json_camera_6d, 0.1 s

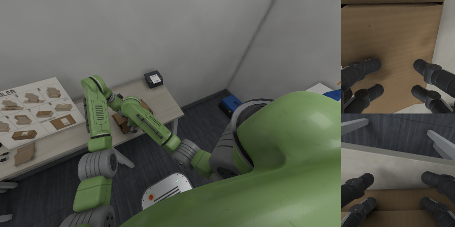R -193 74 737, -10 41 91, -79 52 -33, 56, tips 18 -36 146, 18 36 146, -18 36 148, -18 -38 150. L -272 -20 717, 16 36 92, -60 -70 38, 37, tips 19 26 146, 18 -28 146, -18 -26 146, -18 26 146. Base. Camera 1480, 0 -56 -83
{"right": {"position": [-0.193, 0.074, 0.737], "rotation": [0.607, 0.747, -0.271, -0.788, 0.523, -0.326], "gripper": 0.056, "thumb": [0.018, -0.036, 0.146], "index": [0.018, 0.036, 0.146], "middle": [-0.018, 0.036, 0.148], "ring": [-0.018, -0.038, 0.150]}, "left": {"position": [-0.272, -0.020, 0.717], "rotation": [-0.781, 0.616, -0.102, -0.603, -0.702, 0.380], "gripper": 0.037, "thumb": [0.019, 0.026, 0.146], "index": [0.018, -0.028, 0.146], "middle": [-0.018, -0.026, 0.146], "ring": [-0.018, 0.026, 0.146]}, "base": [0.000, 0.000, 0.000]}

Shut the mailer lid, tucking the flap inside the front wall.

{"right": {"position": [-0.194, 0.071, 0.733], "rotation": [0.599, 0.754, -0.269, -0.793, 0.512, -0.330], "gripper": 0.056, "thumb": [0.018, -0.036, 0.146], "index": [0.018, 0.036, 0.146], "middle": [-0.018, 0.037, 0.147], "ring": [-0.018, -0.037, 0.149]}, "left": {"position": [-0.270, -0.014, 0.721], "rotation": [-0.780, 0.618, -0.102, -0.604, -0.699, 0.383], "gripper": 0.048, "thumb": [0.019, 0.026, 0.146], "index": [0.018, -0.039, 0.149], "middle": [-0.018, -0.027, 0.147], "ring": [-0.018, 0.026, 0.146]}, "base": [0.000, 0.000, 0.000]}
